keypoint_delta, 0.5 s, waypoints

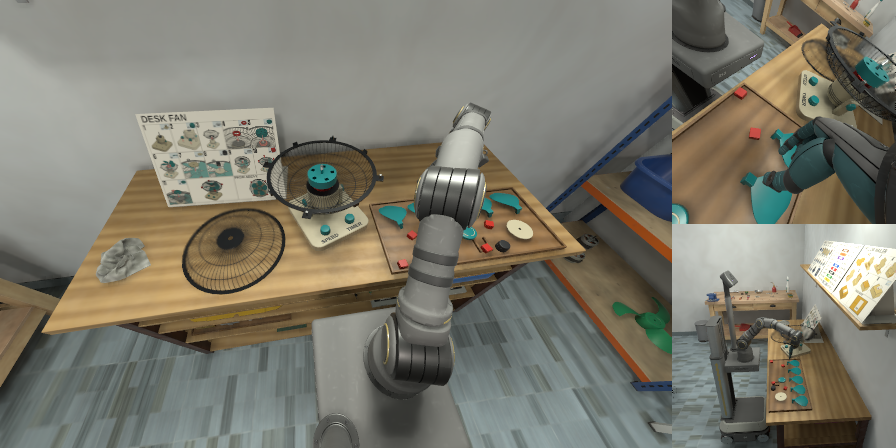R 284 479 463, 34 93 -15, -94 32 -10, 17, tips 13 18 105, 13 60 105, 5 37 63. Base. Head -9 53. Camera 607, 0 79 61, 100 0 0

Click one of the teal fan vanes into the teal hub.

R521566495512496507505501501t500500499i500500500m500500500
